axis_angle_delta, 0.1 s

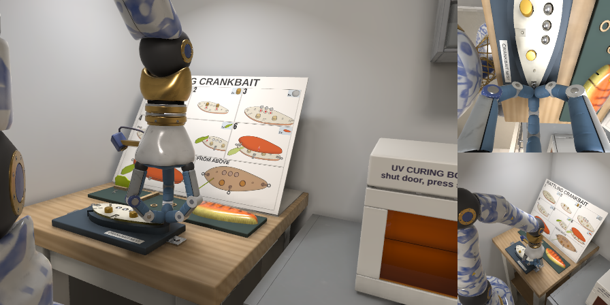R 297 -176 31, -1 0 -100, 35 -94 -1, 2, tips 0 -9 133, 8 5 133, -7 4 133. Camera -202 -135 229, 95 -26 -18, -26 -97 4

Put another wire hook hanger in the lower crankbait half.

position: 0.0 0.0 -0.4; rotation: -0.09 -0.19 0.98 0.3; gripper: 0.0; thumb: 0.0 0.2 -0.1; index: -0.3 -0.2 -0.2; middle: 0.1 -0.1 -0.1
